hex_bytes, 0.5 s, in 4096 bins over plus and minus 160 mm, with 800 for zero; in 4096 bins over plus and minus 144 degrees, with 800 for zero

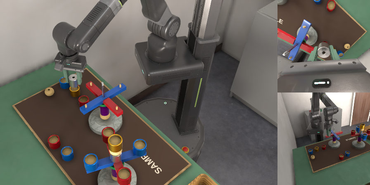R -242 902 918, -1 100 0, -98 -1 18, 39. Base. Camera 1147, 2 73 69, 100 -2 0

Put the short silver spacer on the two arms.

83933C5067FE80078ABBA800800800
